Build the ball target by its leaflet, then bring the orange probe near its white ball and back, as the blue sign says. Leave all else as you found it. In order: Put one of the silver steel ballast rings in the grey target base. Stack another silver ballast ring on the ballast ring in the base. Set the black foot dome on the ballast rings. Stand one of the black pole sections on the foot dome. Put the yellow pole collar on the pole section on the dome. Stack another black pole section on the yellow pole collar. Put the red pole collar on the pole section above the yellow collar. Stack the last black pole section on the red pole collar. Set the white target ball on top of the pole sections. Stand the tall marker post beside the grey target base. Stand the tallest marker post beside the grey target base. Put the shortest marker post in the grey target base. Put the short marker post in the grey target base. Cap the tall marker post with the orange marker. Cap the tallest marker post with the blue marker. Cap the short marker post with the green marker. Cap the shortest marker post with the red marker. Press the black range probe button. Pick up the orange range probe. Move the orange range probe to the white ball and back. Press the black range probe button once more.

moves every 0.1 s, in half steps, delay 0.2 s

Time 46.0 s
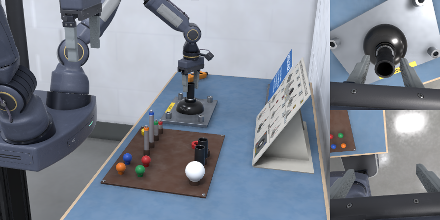C521 R455562498500600500476500403110e387524530 L526651693500600500430500429054e465543690

L491432491500500500508
L483442481
L474464468
L461492452500498502500
L450514435500496500500
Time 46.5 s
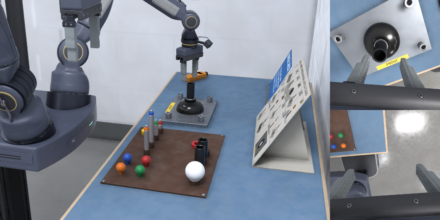C521 R455562498500600500476500403110e387524530 L524638690501600500430500428058e458537688

L442534426500496500500
L439542422500496500500
L439544422500494500500
L438544426500494500500e505498488
L434544424498496500500e511500485
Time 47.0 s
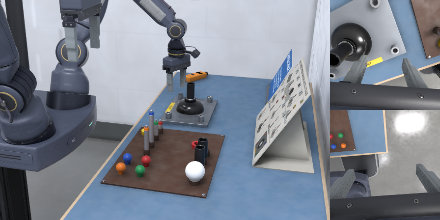C521 R455562497500600500476500403110e387524530 L510644672501600500433501426062e453532684

L434542424498496500500e516500475
L435544422500496500500
L436546424500496502500
L446542427
L456536433498498500500
